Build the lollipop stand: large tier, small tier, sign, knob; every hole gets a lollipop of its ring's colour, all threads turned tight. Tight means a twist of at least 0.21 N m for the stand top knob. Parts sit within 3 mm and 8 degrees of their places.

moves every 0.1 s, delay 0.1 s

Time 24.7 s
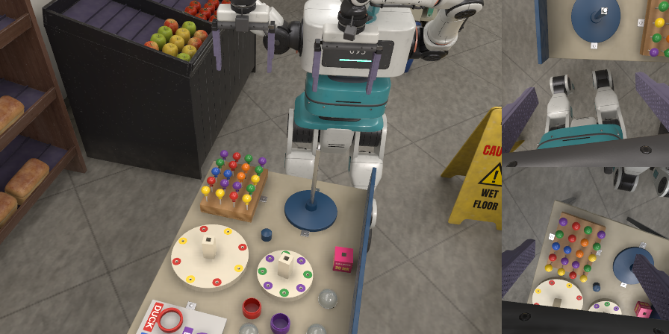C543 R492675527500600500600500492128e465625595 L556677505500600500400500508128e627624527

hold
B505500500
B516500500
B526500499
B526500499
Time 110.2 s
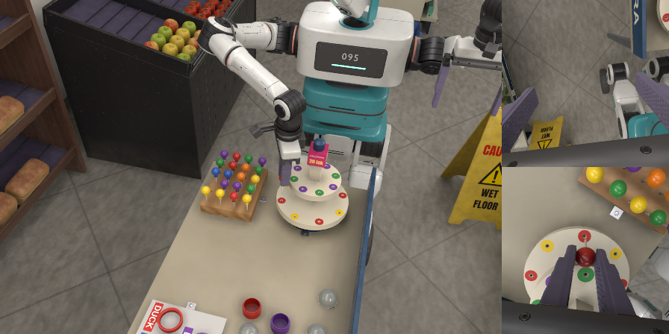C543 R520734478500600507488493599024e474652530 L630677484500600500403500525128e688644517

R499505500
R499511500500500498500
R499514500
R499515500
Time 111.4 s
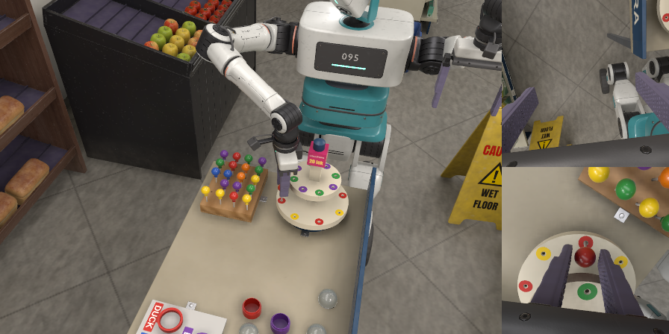C543 R519743478501600507488493599034e473656529 L630677484500600500403500525128e688644517

hold
hold
hold
R500493500
R500485500
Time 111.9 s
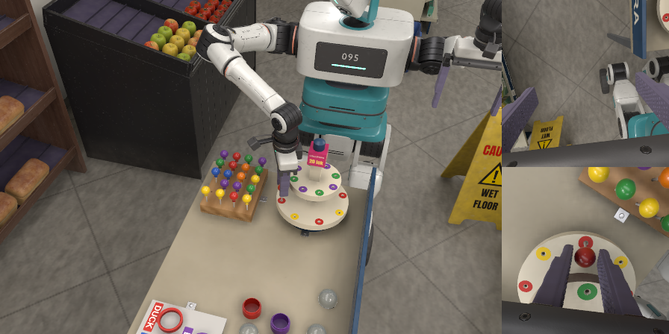C543 R519742478501600507488493599032e473656529 L630677484500600500403500525128e688644517

R499472501
R497464503
R488471509500497500500
R479484517500494500500
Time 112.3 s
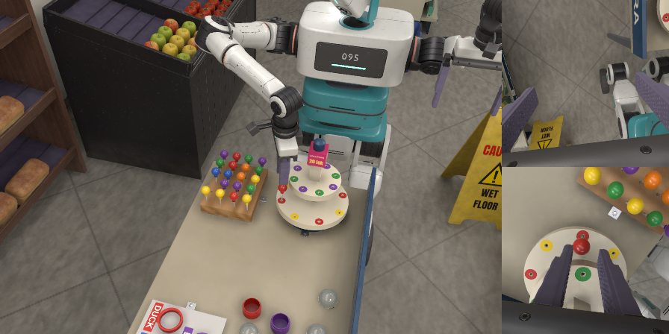C543 R517729480501600507486493599032e470651534 L630677484500600500403500525128e688644517

R470499524499493500500
R464510528498492500500
R462515530498490500500e469508536
R462515531499490500500
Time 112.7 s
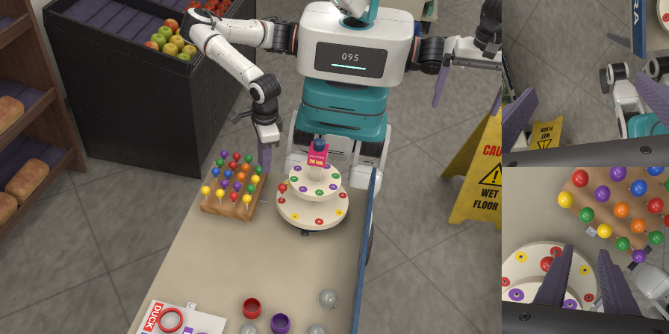C543 R502732491501600504473496596032e457653548 L630677484500600500403500525128e688645517

R462514530499491500500
R462515530499491500500
R462515530499491501500
R463514530499491501500
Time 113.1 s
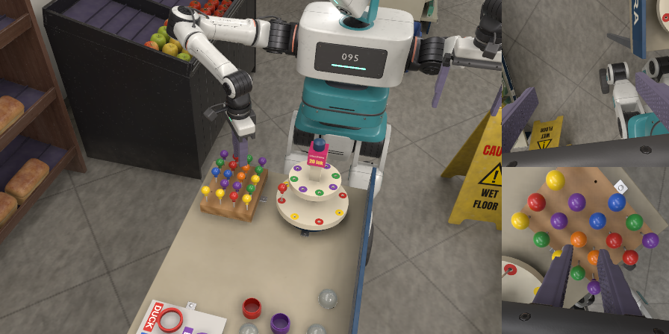C543 R485738505500600502460499592032e445661567 L630677484500600500403500525128e688645517

R467513527499491500500
R473513522499493500500
R484513513500496501500
R493512505
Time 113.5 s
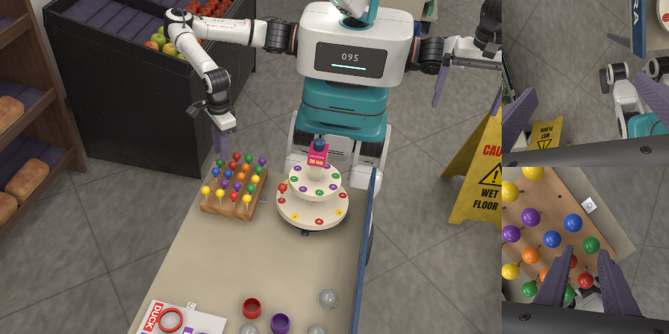C543 R473744514500600500451500587032e440669582 L630677484500600500403500525128e688645517

R498507501
hold
hold
R500506499
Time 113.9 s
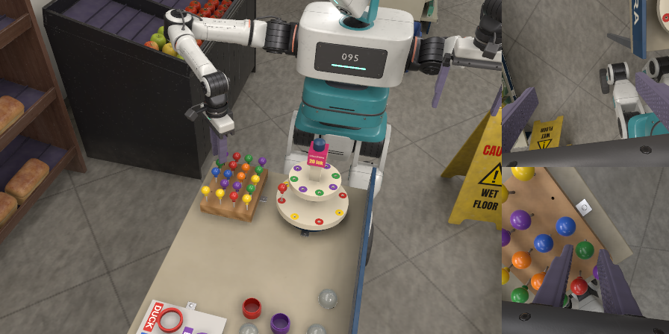C543 R472746515500600500450500587032e440670582 L630677484500600500403500525128e688644517

R500513499
R500515500
R500513500
R500508500
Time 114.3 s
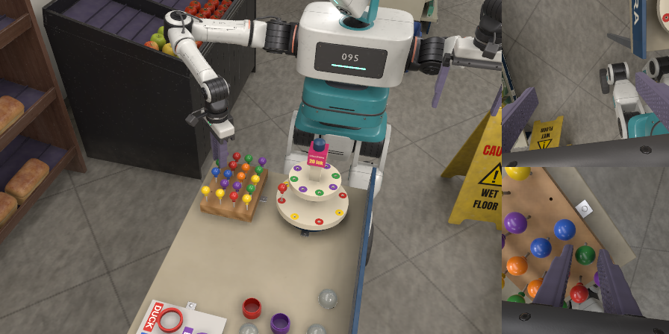C543 R472752514500600501451499587032e440671580 L630677484500600500403500525128e688644517

R500502500
hold
R500500500500500500488
hold
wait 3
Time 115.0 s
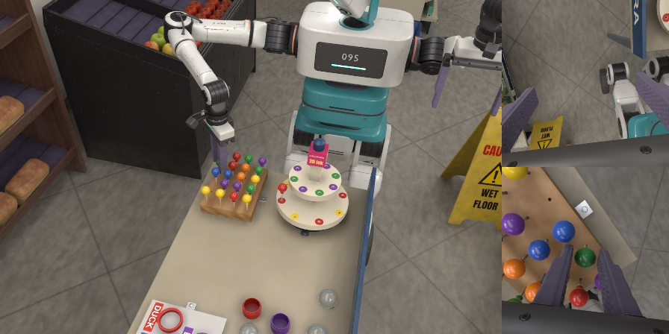C543 R472753514500600500451499587027e440671580 L630677484500600500403500525128e688644517

hold
hold
hold
R500494500
R500485500
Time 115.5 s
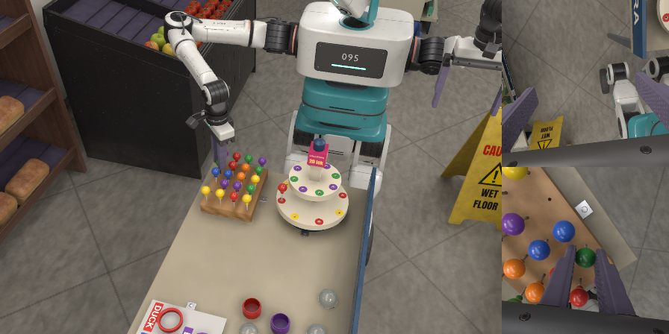C543 R472752514500600501451499587024e440671581 L630677484500600500403500525128e688644517

R500472500
R501462499
R505457495500501500500
R511457489501503500500
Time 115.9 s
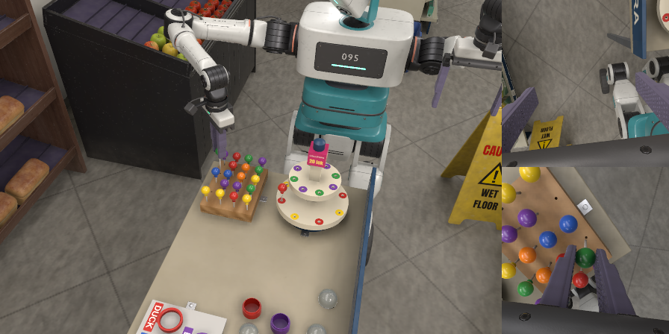C543 R473736513500600500451500587024e441668581 L630677484500600500403500525128e688644517

R520465481502505500500
R529474475502507500500
R535482472501508500500e517475460
R538486472501508500500e521476460
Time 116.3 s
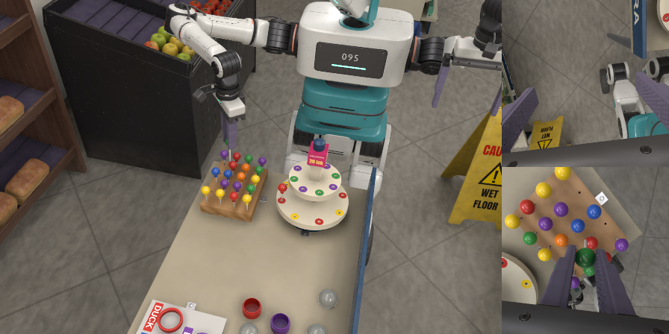C543 R483724505500600502459498591024e444660570 L630677484500600500403500525128e688644517

R539488473501508500500e523479462
R540488474501509500500
R541488476501509500500
R541488476501508500500
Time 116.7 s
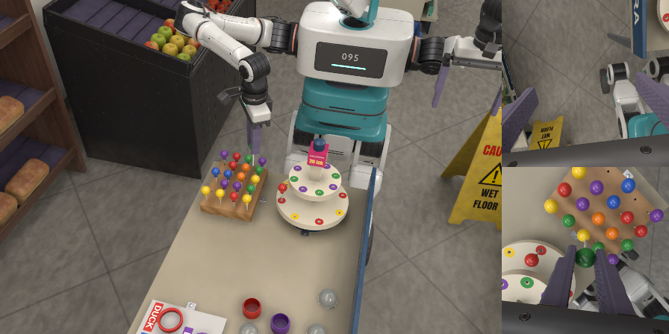C543 R503718492499600505473495596024e459649548 L630677484500600500403500525128e688644517

R541487476501508501500
R541487477501508501500
R537489480500508500500
R531492483500507500500
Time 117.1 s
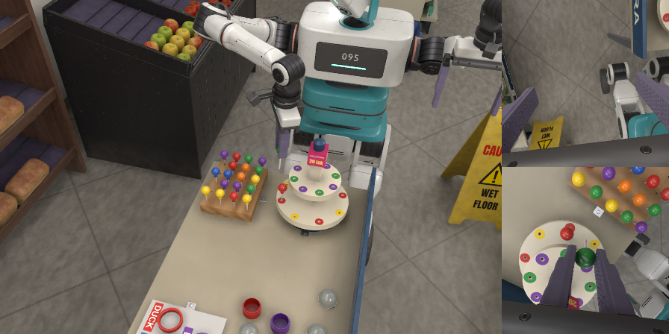C543 R521712482499600507485492599024e474644535 L630677484500600500403500525128e688644517

R520497489500504500500
R511502494500502500500
hold
R500501500
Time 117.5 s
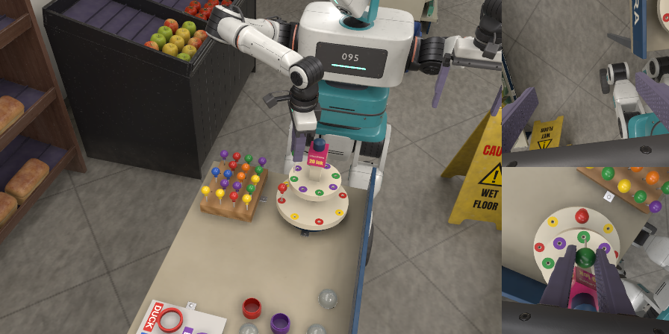C543 R528712479499600508489492599024e480644531 L630677484500600500403500525128e688644517

hold
hold
hold
R500506500500500499500
R500512499499500498500
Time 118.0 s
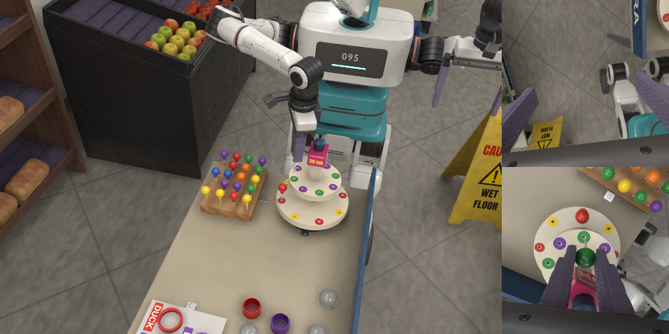C543 R528712479499600508489492599024e479644531 L630677484500600500403500525128e688644517

R500515499
R500515500
R500513500
R500511501
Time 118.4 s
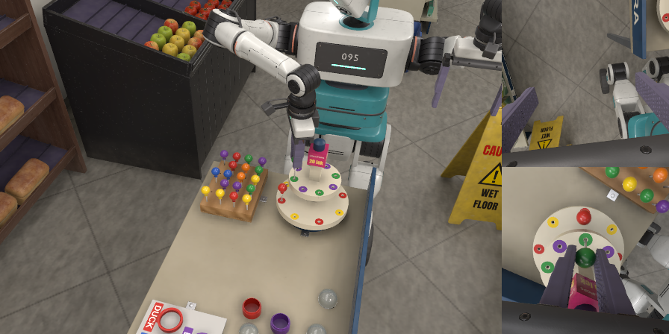C543 R528718479501600507489493599024e478647531 L630677484500600500403500525128e688644517

R500508501
R500505500500500500510
R500502500500500500506
hold
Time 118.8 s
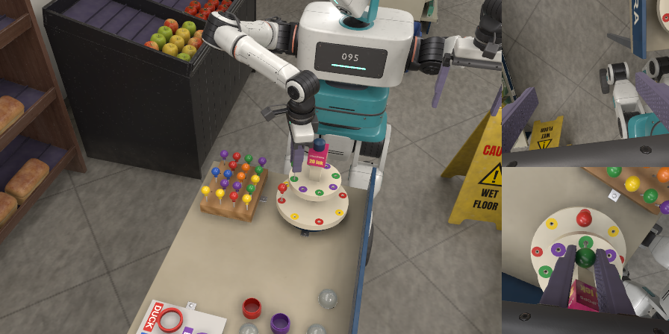C543 R528722479501600507489493599024e477648530 L630677484500600500403500525128e688644517

hold
hold
hold
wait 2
R500493499
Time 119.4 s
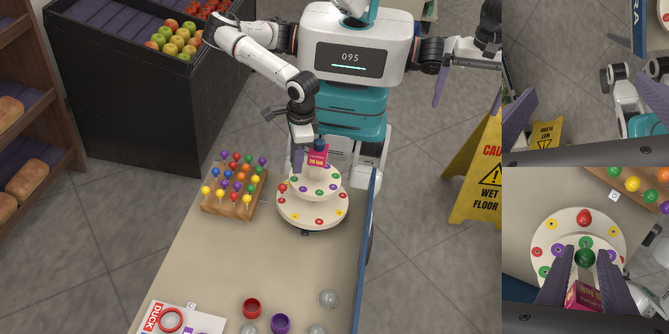C543 R528722479501600507489493599030e477648530 L630677484500600500403500525128e688644517

R500483500
R499471500e505486505
R497465500500499500503
R488474501500497500500
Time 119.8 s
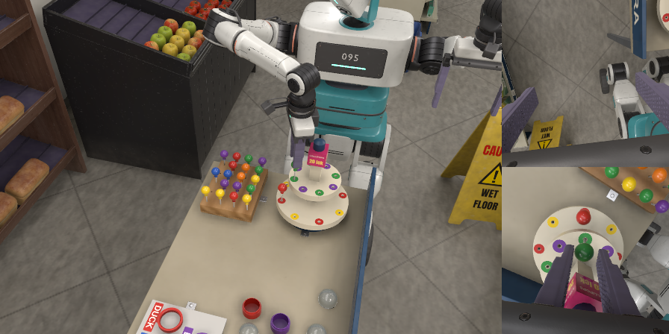C543 R527712479501600507489494599030e478643532 L630677484500600500403500525128e688644517

R477491502500495500500
R466511502499493500500
R460526502498491500500
R458532502498491500500
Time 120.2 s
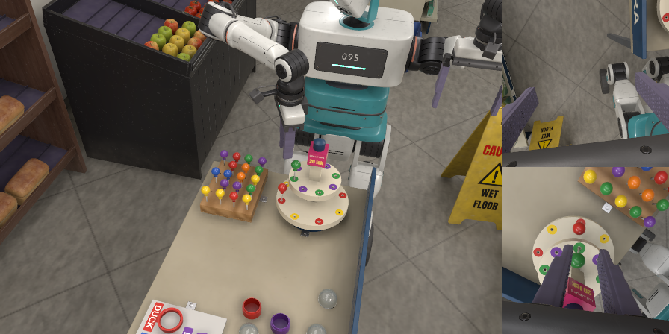C543 R515712479500600505480495598033e469646537 L630677484500600500403500525128e688644517

R458532502499491500500
R457532502499490500500
R457532502498490500500
R458532503498490500500
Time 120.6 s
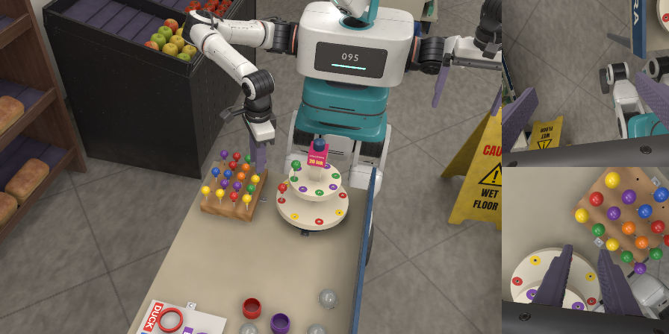C543 R496726480500600503466497594033e458656544 L630677484500600500403500525128e688644517

R458532502498491500500e483516516
R461531501498491500500
R466528502499492500500
R478522502499495501500
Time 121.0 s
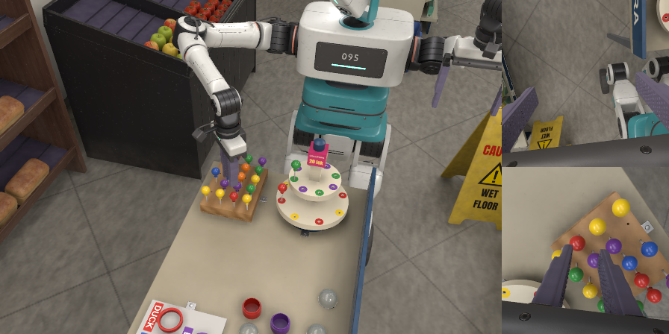C543 R478740481501600501452500588033e451663551 L630677484500600500403500525128e688644517

R490515500
R498508499
hold
hold
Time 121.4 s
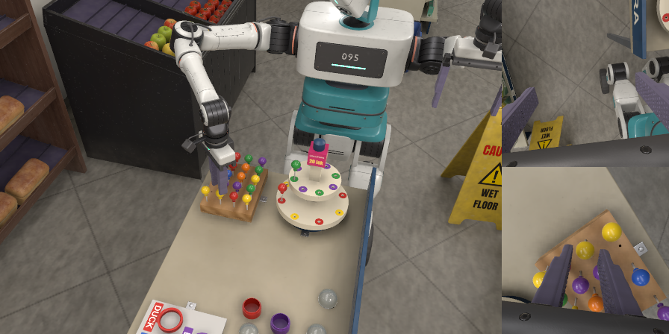C543 R474746481500600500450500586033e450665551 L630677484500600500403500525128e688644517

hold
R500506500
R500513500
R500515500
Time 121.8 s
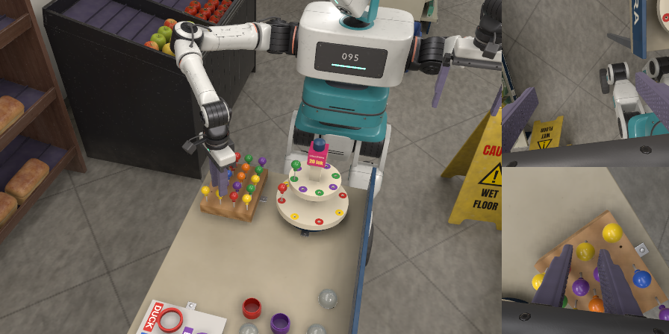C543 R474749481500600500450500587033e450666551 L630677484500600500403500525128e688644517

R500513500
R500508501
hold
hold
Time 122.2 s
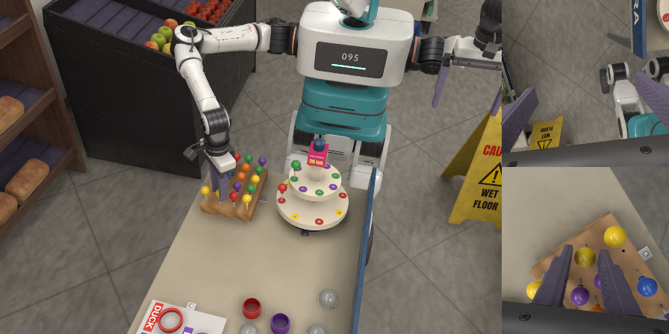C543 R474752481500600500450500587033e450667550 L630677484500600500403500525128e688644517

R500500500500500499487
hold
hold
hold
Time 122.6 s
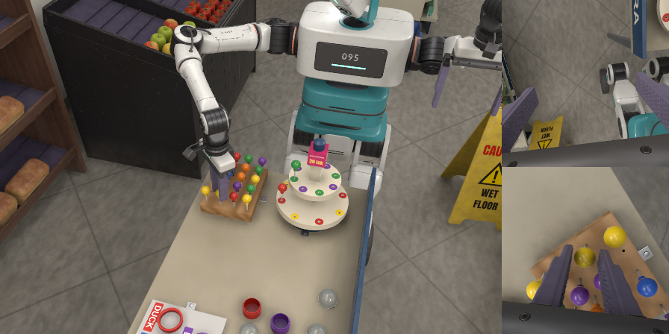C543 R474752481501600500450500587025e450668551 L630677484500600500403500525128e688644517

hold
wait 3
R500493499
R500485499
R501472500
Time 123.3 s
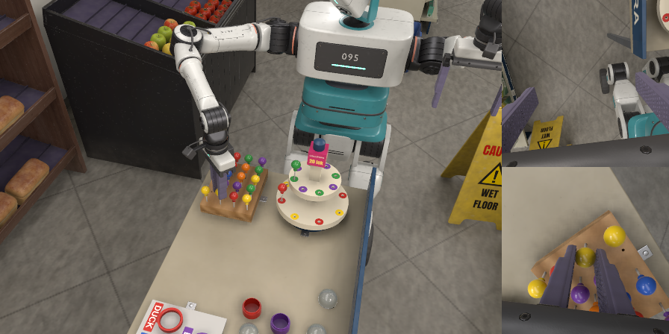C543 R474749481500600500450500587024e450667551 L630677484500600500403500525128e688644517

R502460500
R507454499501499501500e506479500
R514456498501497501500e510478495
R527467494501494501500
